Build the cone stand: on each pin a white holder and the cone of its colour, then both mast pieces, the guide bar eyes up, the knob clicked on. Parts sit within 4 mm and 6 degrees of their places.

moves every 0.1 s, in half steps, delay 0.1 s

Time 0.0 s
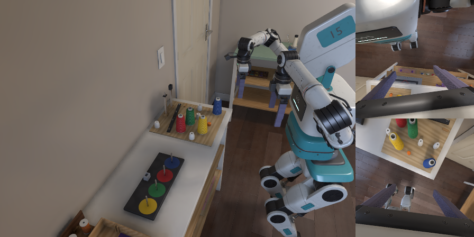C539 R574691543500600500511500599128e621636600 L596676463500600500489500401128e607623390

hold
R500496500 L500496500
R500486500e500486500 L500484500e500486500
R500470500e500468500 L500470500e500468500
R500458500e500458500 L500458500e500458500
R500450500e500456498 L500450500e500456502
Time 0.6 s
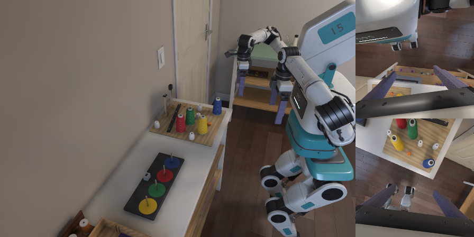C539 R574684543500600500511500599128e621631600 L596670463500600500489500401128e607617390

R500450500e500456498 L500450500e500458502
R500456500e500458500 L500458500e500458500
R500458500e500458500 L500460500e500458500
R500460500e500458500 L500460500e500458500
R500460500e500458500 L500458500e500458500
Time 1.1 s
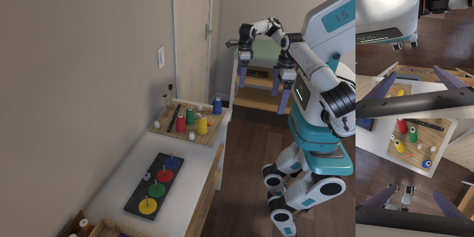C539 R574673543500600500511500599128e621621600 L596658463500600500489500401128e607608390

R500460500e500460500 L500460500e500458500
R500460500e500460500 L500460500e500460500
R500460500e500460500 L500460500e500460500
R500466500e500462502 L500466500e500462498
R500478500e498470502 L500478500e498468498
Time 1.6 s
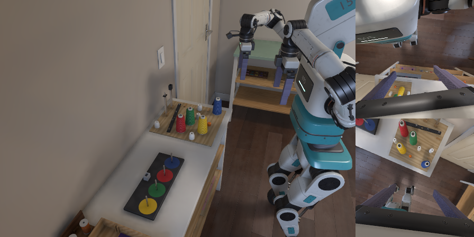C539 R574662543500600500511500599128e621610600 L596647463500600500489500401128e607596390

Re500484502
hold
hold
hold
hold
B502500498
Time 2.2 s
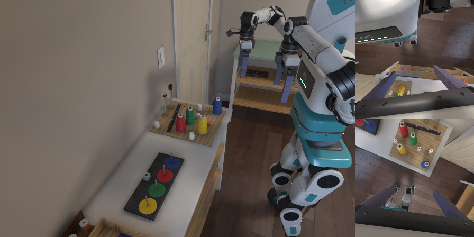C539 R574660543500600500511500599128e621606600 L596645463500600500489500401128e607592390

B511500490
B525500478
R495502503 B539499464
B550498454
B556497449
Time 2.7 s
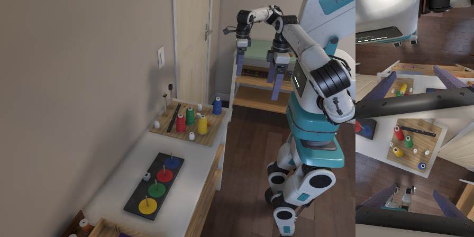C539 R567660552500600500519500598128e618606607 L582645470500600500481500402128e582592399

R501500502 L499500502 B557497448
B554497451
B545498458
B532499470
L505498497 B517500484
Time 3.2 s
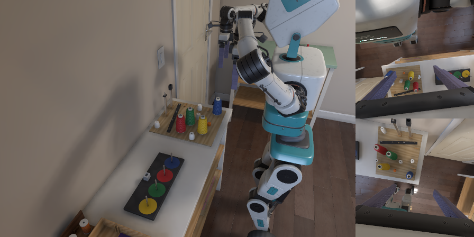C539 R552660576500600500537500593128e613606619 L552646493501600500463500407128e543592420

R504498496 L506498495
hold
hold
hold
R498500501
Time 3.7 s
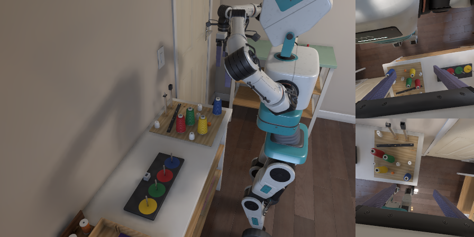C539 R552660577500600500538500593128e613606619 L551645494500600500462500408128e542592421

hold
hold
hold
hold
E508503
E531512
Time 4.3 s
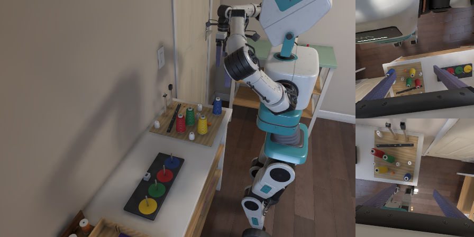C539 R551660577500600500538500592128e612606619 L551645494500600500462500408128e541592421

E560522
E580530
E579530
E557521
hold
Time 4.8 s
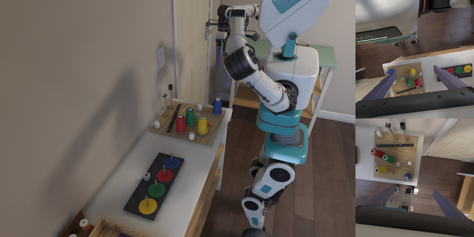C539 R551660577500600500538500592128e612606619 L551645494500600500462500408128e541592421

hold
hold
hold
hold
hold
R511500517 L493518513500496500460
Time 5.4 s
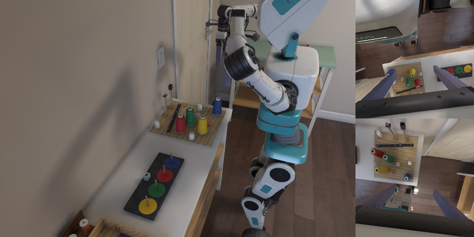C539 R551660577500600500538500592128e612606619 L551645494500600500462500408128e541592421

R525500538 L484538527500492500460
R540500563 L477558544500488500460
R552500579 L470572554500486500500e477506546
R556500586 L466580558500484500500e476508552
R558500586 L464580561502484502500e476512556
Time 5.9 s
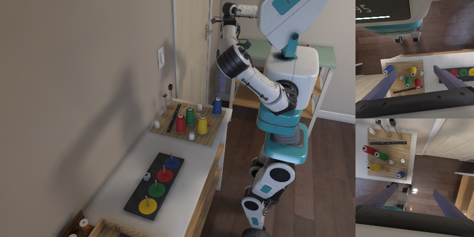C539 R562660594499600500538500593128e627613627 L544662506501600499473499404127e536594431

R556500586 L464580561502484502460
R554500582 L466580560502484502460
R543500567e549526509 L466582560502482502460
R531500548 L464582561502482500500
R516500525 L464580559502484500500e483530567
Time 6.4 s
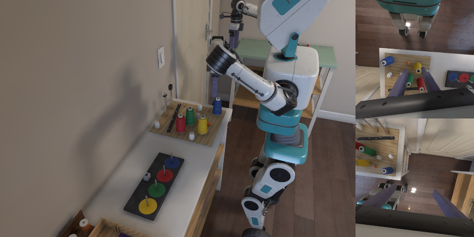C539 R575660614499600500538501593128e642622631 L534684522501600500489500401046e529601449

L464582559502484502500
R500500500 L464582561502482502500
L464582561502482502500
L464580561500484502500
L466582558500484500500
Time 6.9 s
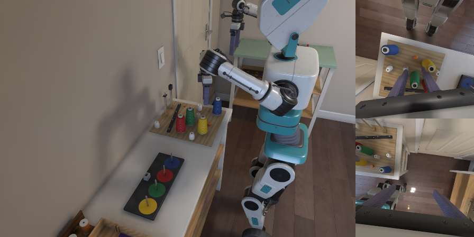C539 R576660615500600500538500592128e643623632 L526704537500600499503499400046e525610464

L466584556502484502500e500558562
L470582552502486502500e506554558
L479568538502490502500e503550542
L488552523502494502500e502538524
L493528511
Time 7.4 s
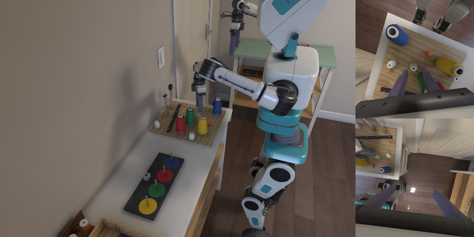C539 R576660615500600500538500592128e643622632 L519725549500600499515499401046e525626480

hold
hold
hold
hold
L500514500
L500530498
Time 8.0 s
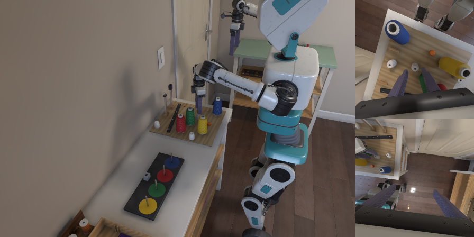C539 R576660615500600500538500592128e643623631 L518727550499600500515500401046e525629482

L500544498
L500550500
L500546500
L500536500
L500518500
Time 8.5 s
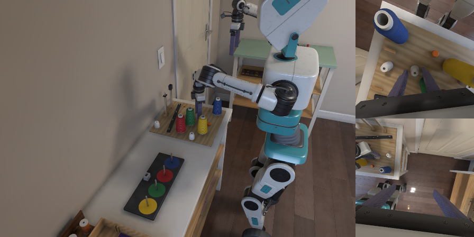C539 R576660615500600500538500592128e643623631 L518739550500600500515500401046e525637484

hold
L500500500
hold
L500500500500498498479
hold
L500500500500500500500
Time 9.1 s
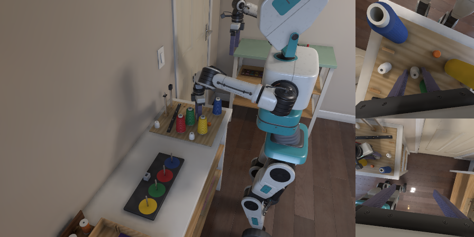C539 R576660615500600500538500592128e643623631 L518741550500600500516500401046e525638484

hold
hold
hold
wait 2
L500476500500500500504
L500448500
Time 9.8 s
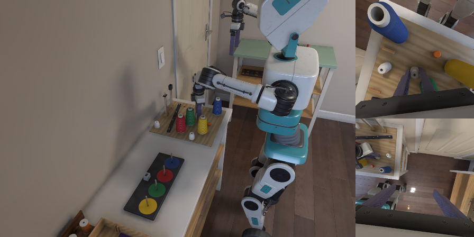C539 R576660615500600500538500592128e643623631 L518739550500600500516500401030e525636484

L500418498
L500400496e503440480
L495394488e504434474
L492400478e504440466
L481422453e494452446
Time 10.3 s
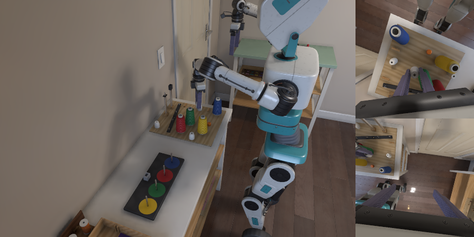C539 R576660615500600500538500592128e643623632 L517713547500600500516501401029e525620477

L471446430e487464429
L464472410e484474415
L459492401e484486411
L459502399e486496409
L459508397e492500410
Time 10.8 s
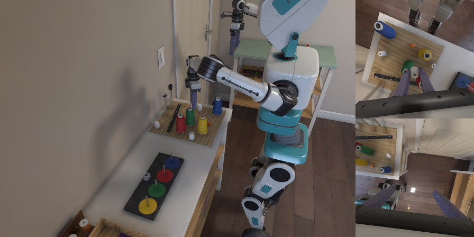C539 R576660615500600500538500592128e643623632 L508706526500600501516501401029e522614458

L457508397e498502412
L457508397e502504414
L459508397e504510414
L459506397e506528407
L459508397
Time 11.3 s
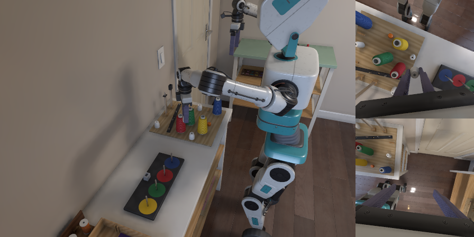C539 R576660615500600500538500592128e643622632 L496708495500600501516501401029e522618428

L457508397e514536419
L457506399e519538423
L459508397e523530430
L457508397
L457506399
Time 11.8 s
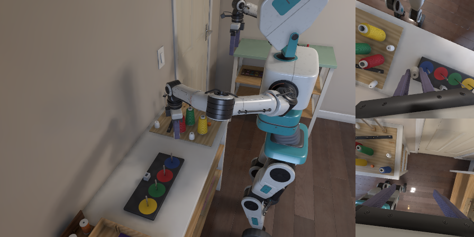C539 R576660615500600500538500592128e643623632 L485710470500600501516501401029e526625411

L459508399e525530450
L459508397e523530456
L459514401
L464520412
L476530440
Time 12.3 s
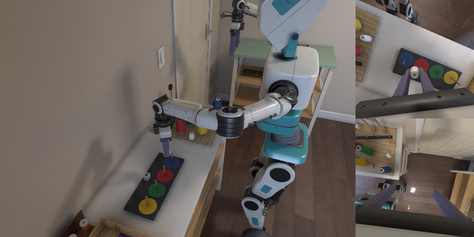C539 R576660615500600500538500592128e643623632 L474713442500600501516501401029e533632398

L486532469
L495522488
hold
hold
L500500502
hold
